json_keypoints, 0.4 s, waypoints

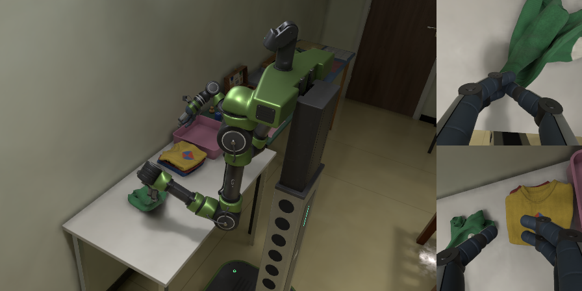R 570 -189 271, 39 21 -89, -7 -96 -26, 30, tips 0 -24 145, 12 23 146, -12 23 146. L 428 225 162, 17 -14 -98, 18 -97 17, 0, tips 0 -2 143, 12 0 147, -12 -12 145. Base. Camera -400 1287 1328, 38 -74 -55, -86 -50 8
{"right": {"points": [522.6, -214.6, 378.5, 571.7, -165.2, 277.6, 568.2, -213.1, 264.8], "thumb": [0.0, -24.0, 145.2], "index": [11.5, 22.8, 146.4], "middle": [-11.5, 22.8, 146.4]}, "left": {"points": [407.8, 240.9, 279.2, 430.3, 214.9, 163.8, 426.7, 234.3, 160.5], "thumb": [0.0, -1.6, 143.3], "index": [11.5, -0.3, 146.6], "middle": [-11.5, -11.9, 144.8]}, "base": [0.0, 0.0, 0.000]}

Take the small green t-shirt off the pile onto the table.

{"right": {"points": [522.6, -214.1, 378.6, 571.7, -164.9, 277.7, 568.2, -212.7, 264.8], "thumb": [0.0, -24.1, 145.2], "index": [11.5, 23.2, 146.5], "middle": [-11.5, 23.2, 146.5]}, "left": {"points": [408.7, 214.0, 278.9, 431.1, 187.7, 163.6, 427.5, 207.1, 160.2], "thumb": [0.0, -19.6, 132.2], "index": [11.5, 18.2, 136.6], "middle": [-11.5, 0.3, 139.9]}, "base": [-0.6, 22.0, 0.000]}
